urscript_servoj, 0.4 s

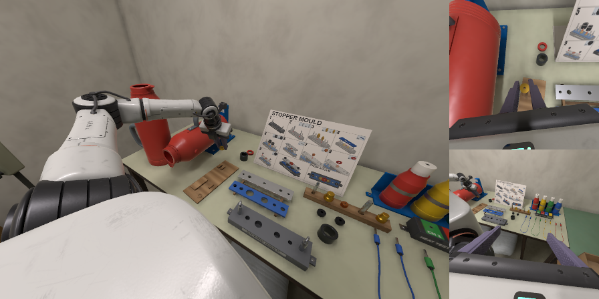R joints 121 125 -37 128 -30 100 4, 164 -332 458, 71 46 -53, 52 -85 -4, 128. L joints -24 94 17 98 -105 62 44, 477 579 132, 39 21 -89, 49 -87 1, 25. Torso joints 340. Base. Head 54 35. Camera 121 71 546, 48 66 -57, 81 -59 0
servoj([2.1061, 2.1882, -0.6385, 2.2271, -0.5285, 1.7386, 0.0692]) # right
rq_move(0) # right
servoj([-0.4273, 1.6455, 0.2991, 1.7024, -1.8347, 1.0781, 0.7718]) # left
rq_move(206) # left
set_torso([0.340])
set_base([0.000, 0.000, 0.0000])
set_head([0.9434, 0.6116])

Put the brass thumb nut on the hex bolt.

servoj([2.1038, 2.1860, -0.6352, 2.2253, -0.5285, 1.7390, 0.0709]) # right
servoj([-0.2056, 1.4314, 0.5034, 1.7072, -1.9792, 1.5361, 0.7125]) # left
rq_move(255) # left
set_head([0.9408, 0.6113])
